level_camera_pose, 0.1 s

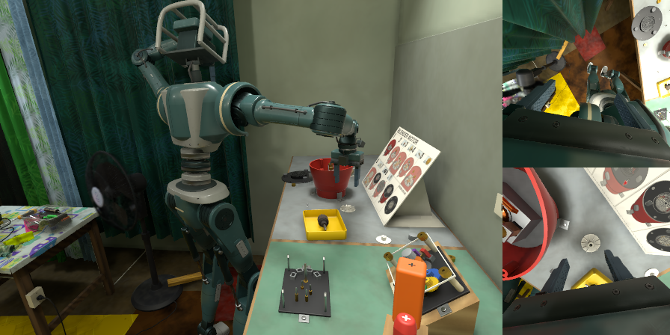R 335 427 1068, -1 100 1, 77 1 -64, 66. L -224 18 1496, 0 100 0, 69 0 -72, 110. Base. Camera 541, -2 30 95, 100 8 0
R584607517499600501577501436066 L444505624500600500569500428110 B500500500

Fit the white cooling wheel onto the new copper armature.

R584619515500600500575500434066
